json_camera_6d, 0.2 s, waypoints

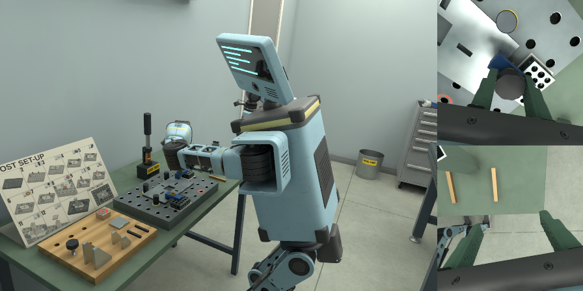R 143 -81 1693, -19 90 39, 31 -32 90, 81. L -185 112 1505, -7 93 35, 0 -35 94, 35. Base. Camera 719, 6 -93 -35
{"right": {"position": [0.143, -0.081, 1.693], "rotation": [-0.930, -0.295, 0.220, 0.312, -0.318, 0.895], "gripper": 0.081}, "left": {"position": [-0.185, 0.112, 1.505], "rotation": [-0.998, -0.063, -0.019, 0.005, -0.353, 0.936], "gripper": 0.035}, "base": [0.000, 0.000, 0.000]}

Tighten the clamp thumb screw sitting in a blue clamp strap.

{"right": {"position": [0.142, -0.081, 1.693], "rotation": [-0.930, -0.295, 0.220, 0.312, -0.318, 0.895], "gripper": 0.081}, "left": {"position": [-0.185, 0.113, 1.505], "rotation": [-0.891, -0.214, 0.401, 0.450, -0.288, 0.845], "gripper": 0.001}, "base": [0.000, 0.000, 0.000]}
